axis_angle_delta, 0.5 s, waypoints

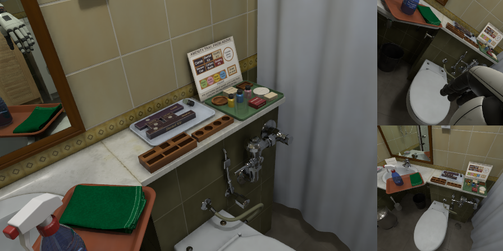R 225 439 127, 0 0 -100, 100 0 0, 136, tips 21 -15 175, 30 148 177, 6 149 178, -18 150 173, -40 147 146. Base. Camera 350 678 577, 78 -29 -55, -41 -90 -12

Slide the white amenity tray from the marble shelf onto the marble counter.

position: 0.0 0.0 1.7
